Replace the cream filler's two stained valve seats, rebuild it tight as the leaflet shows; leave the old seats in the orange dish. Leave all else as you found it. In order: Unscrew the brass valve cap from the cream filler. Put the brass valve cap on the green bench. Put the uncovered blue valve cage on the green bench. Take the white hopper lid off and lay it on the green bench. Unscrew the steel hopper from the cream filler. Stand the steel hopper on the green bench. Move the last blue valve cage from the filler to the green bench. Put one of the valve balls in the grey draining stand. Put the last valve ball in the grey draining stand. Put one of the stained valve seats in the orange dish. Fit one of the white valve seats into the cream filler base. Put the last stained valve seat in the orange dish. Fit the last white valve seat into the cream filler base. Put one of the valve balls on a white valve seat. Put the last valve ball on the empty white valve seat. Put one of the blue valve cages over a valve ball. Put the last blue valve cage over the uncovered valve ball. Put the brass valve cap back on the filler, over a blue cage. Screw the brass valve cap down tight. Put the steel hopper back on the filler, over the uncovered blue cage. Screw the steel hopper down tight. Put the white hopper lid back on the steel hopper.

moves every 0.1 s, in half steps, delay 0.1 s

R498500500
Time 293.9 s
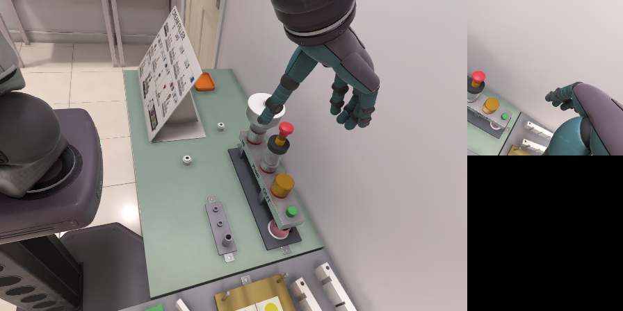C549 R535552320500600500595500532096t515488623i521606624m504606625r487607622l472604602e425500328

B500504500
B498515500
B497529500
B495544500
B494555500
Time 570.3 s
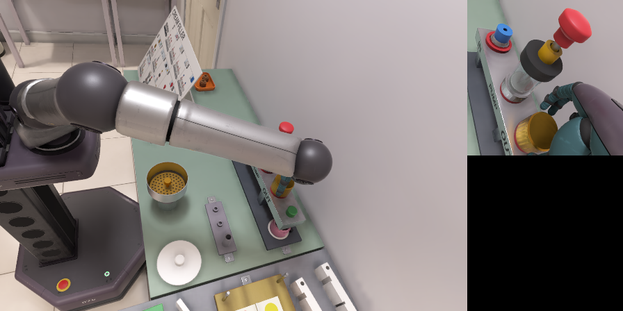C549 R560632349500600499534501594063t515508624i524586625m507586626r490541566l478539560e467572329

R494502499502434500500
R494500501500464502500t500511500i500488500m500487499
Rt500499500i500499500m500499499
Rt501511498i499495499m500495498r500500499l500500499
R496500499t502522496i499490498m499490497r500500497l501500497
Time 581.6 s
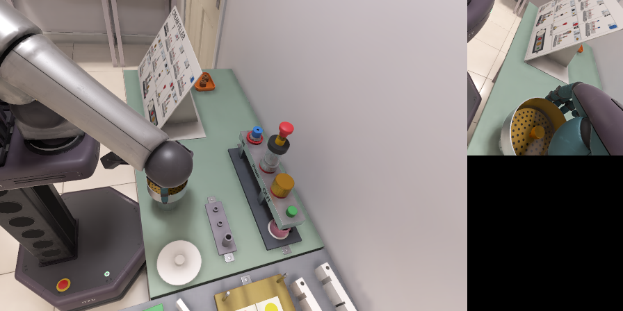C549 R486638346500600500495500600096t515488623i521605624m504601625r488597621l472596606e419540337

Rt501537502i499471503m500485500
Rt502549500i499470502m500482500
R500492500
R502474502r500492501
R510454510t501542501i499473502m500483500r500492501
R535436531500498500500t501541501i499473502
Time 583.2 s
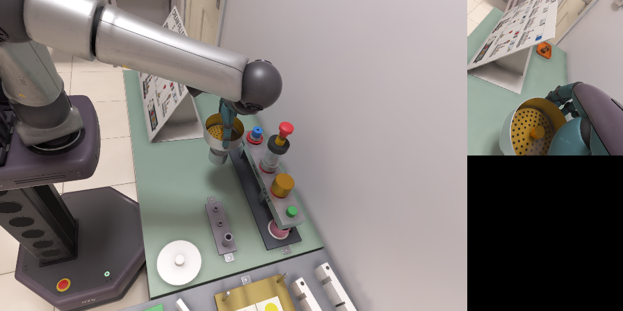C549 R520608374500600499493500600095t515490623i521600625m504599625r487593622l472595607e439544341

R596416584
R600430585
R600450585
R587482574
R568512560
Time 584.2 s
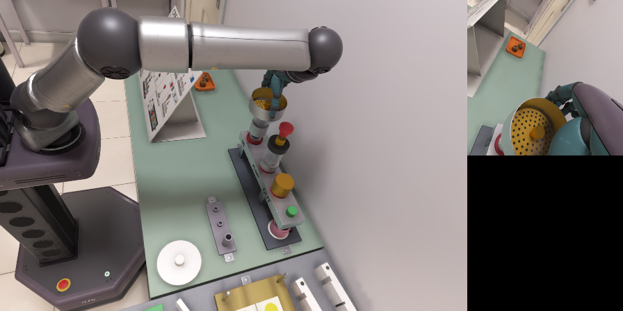C549 R545605394500600500492500600095t515490623i522600625m504599625r487593622l472595607e464557349

R498530500500498500500
R498520500
hold
Rt502546500i498471502m500485500
R498502498
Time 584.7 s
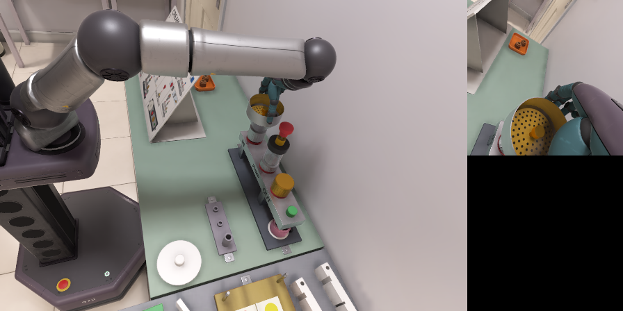C549 R545609394500600500491500600095t515491623i522601625m504600625r487594621l472595607e465557349

hold
hold
R498502498502528500500t501547499
R498502498502558500500
R498500498502596500500
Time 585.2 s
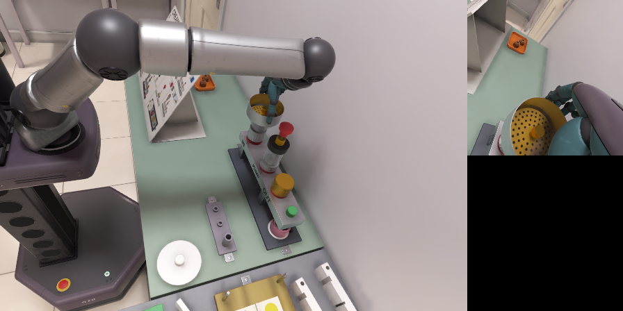C549 R545609394500600499501501600095t516491623i522601625m504600625r487594621l472595607e462555348

R498502498502626500500
R498502498502644500500t499546500
R496502497500652498500
R496502497500644498500
R496502497500634498500t500547499i499470502r500493500
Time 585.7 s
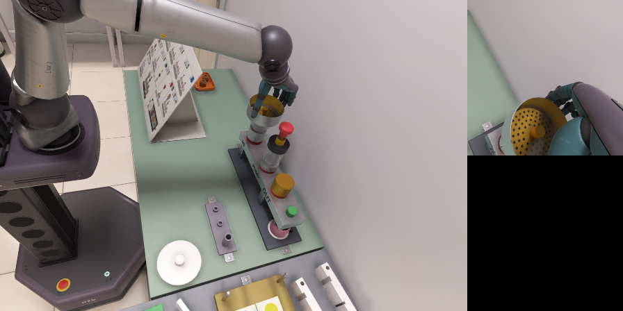C549 R545609394499600499578501563095t515491623i521601625m504600625r487594621l472595607e441539359

R496502497500622498500t500548499m501484500
R496502497500616498500
R496502497500614498500
R496500497500616498500
R496500499498622498500
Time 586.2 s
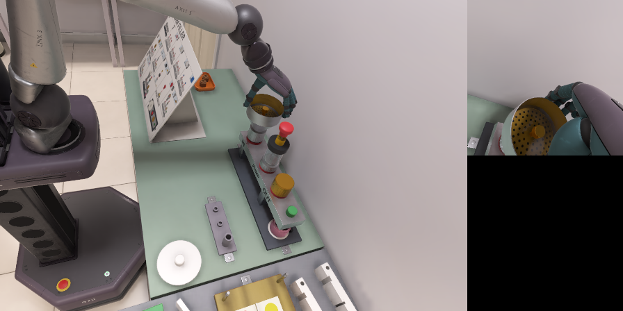C549 R545609394499600501599501489095t515491623i522601625m504600625r487594621l472595607e433535376

R496504499498624500500t500533502i499479502m500488500r501495501e539516563
R496504499496618499500t500509502i500494501m500497500r500499500
R496504499498602500500t500499500i500501500m500501500r500501500l500501499
R498504500496572499500t500497499i500503500m500503500r500503500l500503499
R498502500498538500500t500496499i499503500m500505500r500506500l500506497
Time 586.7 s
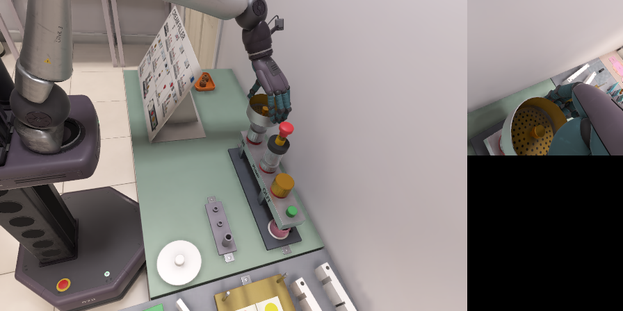C549 R545609394500600501567501426096t515488623i522604624m504602625r487596621l473594607e441538386

R498502500498494500500t500488494i499513493m500516493r500521495l500516491
R496500499500452502500t500489495i499513493m500512495
R496498497500412500500t500494496i499510494r500513496
R496498497500384500500i500502499l500505496
R498498498500374498500t500501500i500498501l499504497
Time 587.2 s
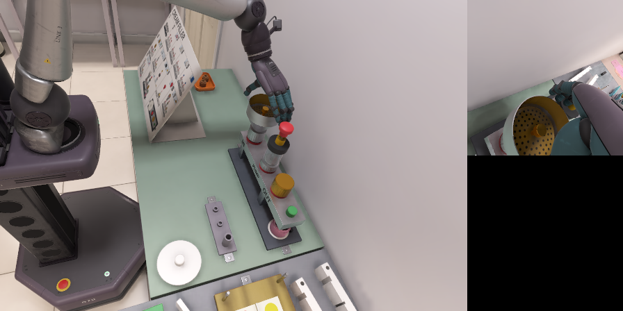C549 R544610394499600501586501449096t515478618i521617618m504616620r487616617l473610599e437536382

R498498498500376498500r501500500l499503498
R500496498500382498500
R500494498501386496500i500499500
R500496498501388496500
R500496498503384496500e543526406
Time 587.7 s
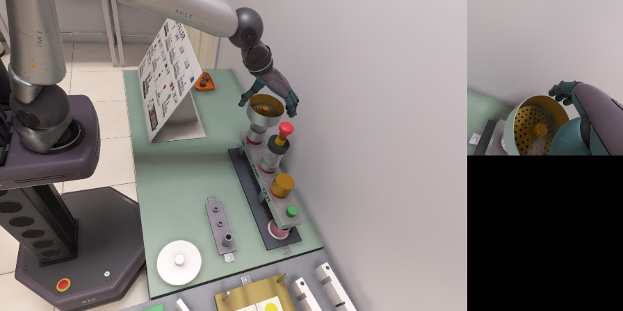C549 R544610394498600499597502525096t515479618i521615619m504616620r488616617l472613596e435535369

R500496498502374498500
R500494498502362498500
R498492498504350499500
R498494498504350499500
R499496496504366499500
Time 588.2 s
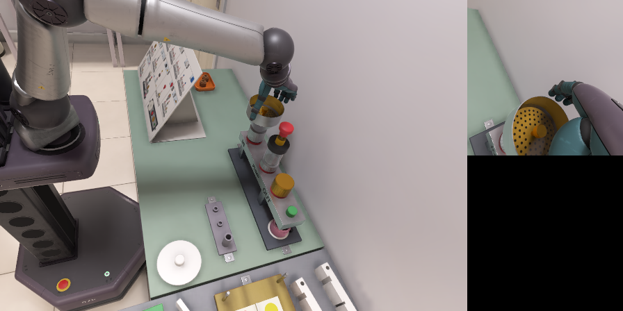C549 R545610395500600498542502591096t515479618i521615619m504616620r488616617l472613596e451546351

R499498496504390501500t500507504i500494504m500491505r500491505l500493505
R496498497504426501500t500511506i500490506m500488505r500487505l500490507
R496500497502464502500i500489506m500487504r500487504l500489507
R496500499502512500500t500511503i500487503m500488501r500489501l501490506
R496500499500556500500t500505501i500495501m500501500r500497500l501497502
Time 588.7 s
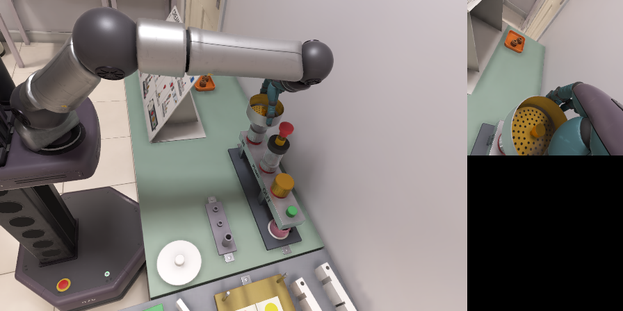C549 R545609394500600500496500600096t515487623i521605624m504602625r488601622l472601604e463556348

R498500500500598500500t500523505i499490503m500499501
R498498500500628500500t501542503i499483504m500493501l500502499
R498498500500646500500t503553500i499474504m500488501
R498502502500650500500t503551500i498471505
R500502502500642498500i498470505m500487501
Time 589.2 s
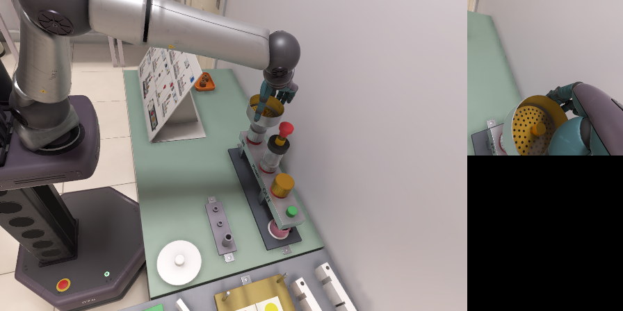C549 R544609394499600499567501574096t515492624i522606624m504603625r488601621l472601604e444541356

R500502502500632498500
R502502502500622498500
R502502502500618498500
R502502502500614498500
R502500500498618498500
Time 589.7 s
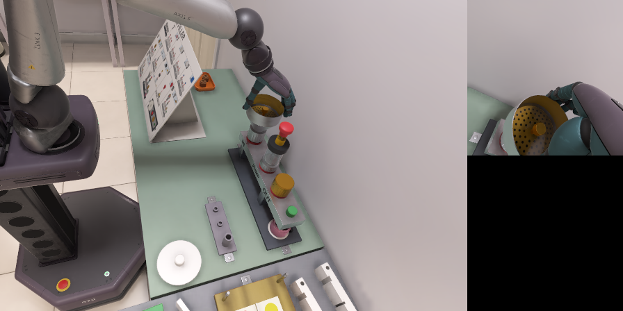C549 R544609394499600500600501501096t515492624i522607624m504603625r488601621l472601604e433535374

R504502501498622498500
R504500499498624498500
R504500499498616498500e554524559
R503500496496598499500t501529503i499481505m501491501
R503500496496568499500t500505501i500497501m500499500
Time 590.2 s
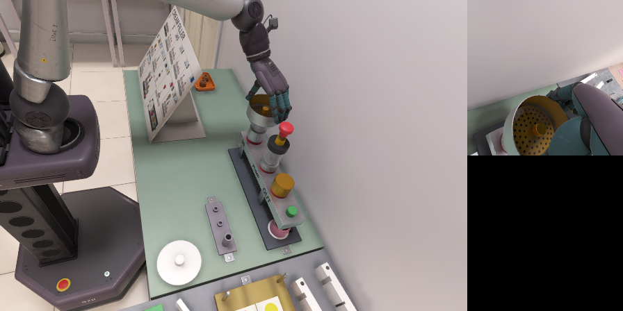C549 R544609395500600501573501432096t514492624i522607624m504603625r488601621l472601604e439537385

R501502496498542500500t500499500i500502499m500502500r500502500l500501499
Rt501498500i500504498m500505499r500504500l500503498
Rt501496498i500511494m500509496r500512497l500509494
R498500498t502488494i499511492m500510495r500513495l500511493
Rt502490493i499512490
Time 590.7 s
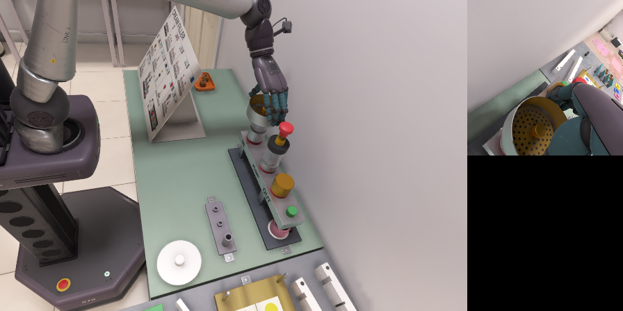C549 R545610394500600500560500420096t514483621i521614621m504611622r488611619l473605602e443539388

Ri500503496
Rt500500499i500498501l499504497
Rt499502501
Rt500502501
hold
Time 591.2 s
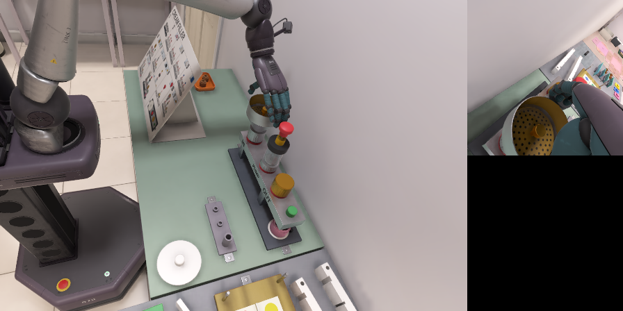C549 R545610394500600500560500420096t515478618i521615618m503615620r488616617l472610598e443539388

R498498498t500501500
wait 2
R498498498500474500500
R498498498500444500500
R496498497500410500500
R496500497500386500500
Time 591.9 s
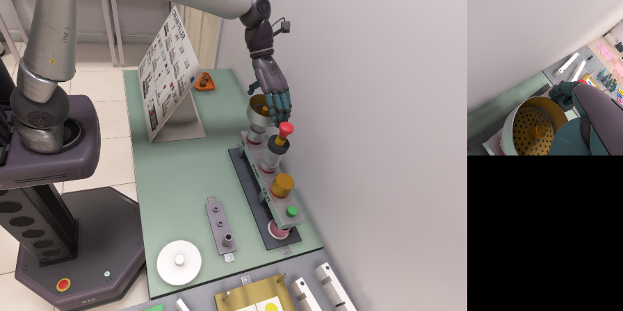C549 R545610394500600500571501430096t515479618i521615619m503615620r488616617l472611598e439537385

R496498497500378498500
R498498498500378498500
R498496498501384496500
R501496496501386496500
R501496496501388496500
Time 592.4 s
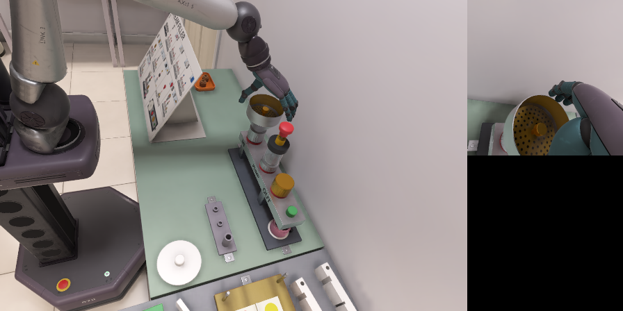C549 R544610394498600500600502500096t515479618i521615619m504615620r488616617l472611598e434535373

R501498496502384498500e540522410
R500496498502372498500
R498496500504360499500
R498494498504350499500
R498494498504348499500
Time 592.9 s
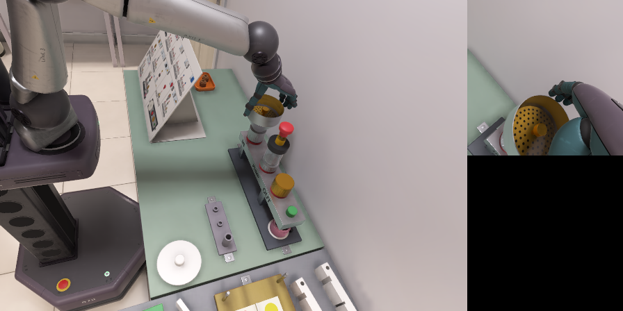C549 R544610394499600498569502573096t515479618i521615619m504615620r488616617l472611598e445542355

R499496496504362499500
R499498496504386501500t500505504i500494504m500493505r500493504l500489507
R497500495504422501500t500511506i500490506m500488505r500488505l500486508
R496500497502460502500t500512506i500489506m500487504r500488504
R496500499502508500500t500515503i500487503m500487501r500489502
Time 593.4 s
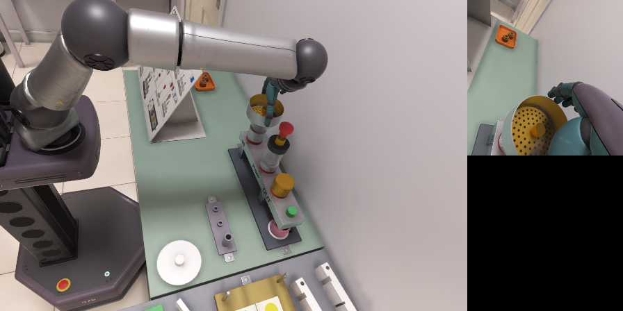C549 R545610394500600500497500600096t515486622i521609623m504607625r488607621l473598606e463556349

R496498499500550500500t500505501i500497501m500501500r500497501l499505498
R496498499500594500500t501507502i500497501m500502500
R496498499500626500500t501509503i500498501m500499501r499500500
R498498500500646500500t501510503i500493503r500498500l500501499
R498500500500652500500t501511503i499492503
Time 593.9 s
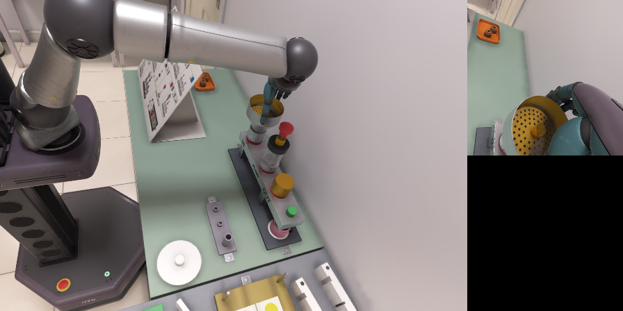C549 R545610394500600500540500592096t514490624i521606624m504604625r487601622l472600605e449544353

R498500500500644498500t502513503i499492503r500499500
R498500500500634498500t502515503i499491503
R498502500500624498500
R498500500500618498500i499490503m501497500
R498500500500614498500t501515503i499489503
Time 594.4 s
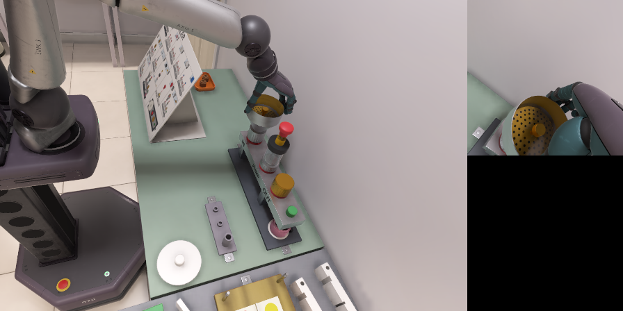C549 R544610394499600500597501525096t515491624i521607624m503604626r487600622l473596607e434535371

R500500500498616498500t500516503i499488503m501496500
R500500500498622500500t500517503e522510565
R500498500498624500500t500511502i500493502m500497500l499502499
R500498498498618500500t501502501i500499501m500499501l500501500
R500498498496600499500t501498500i500502499m500502500r500502500
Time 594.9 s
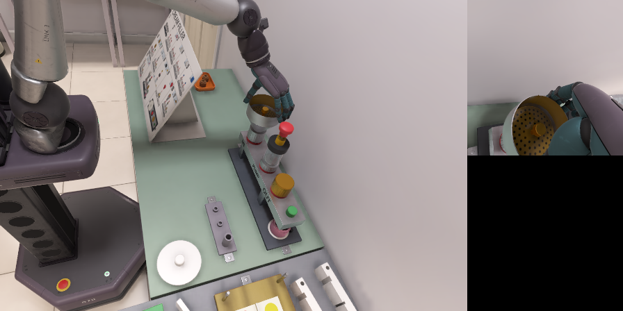C549 R544610394499600501587502450096t514491624i521606624m504604625r487600622l473595607e437536383

R500498498496572499500t501497499i500504497m500504499r500504500l500504498
R500500498498536500500t501496498i500507495m500507497r500510498l500507496
R498498498498490500500t501487493i500511494m500510495r500514495l500512493
R498498498500448500500t500489494i500505498
R496498497500410500500t499494496l499509494
